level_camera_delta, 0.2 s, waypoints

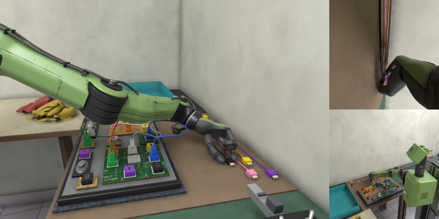R 182 349 570, 23 54 -81, 96 -1 27, 12, tips 14 28 124, 15 66 125, 6 43 74, -10 40 66. Base. Camera 359, 0 32 95, 100 1 0

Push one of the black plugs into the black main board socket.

R500501500500500500493t501505500i500495500m500500499r500500500 B500500501
